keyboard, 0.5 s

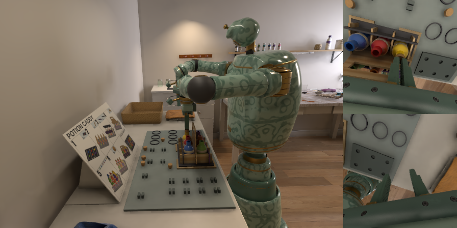R 55 312 1182, 1 100 0, -58 1 81, 42. L 69 349 910, 1 100 0, 0 0 100, 5. Base. Camera 496, -1 30 95, 100 3 0

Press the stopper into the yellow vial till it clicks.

L> f8 x5
